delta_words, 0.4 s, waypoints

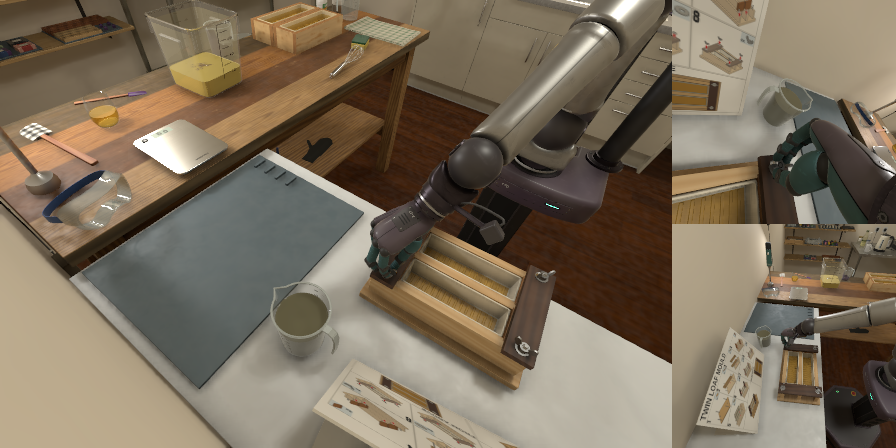R 127 507 335, 0 100 0, -93 0 -37, 8, tips 14 34 125, 24 55 126, 7 58 126, -10 43 56, -22 42 51. Base. Camera 625, 4 76 65, 100 -5 0

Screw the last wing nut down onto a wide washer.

R left 5 up 2 near 12 tipaway 0 open 29t501484499i500518500m500514500r500498504l500499503 B500500500
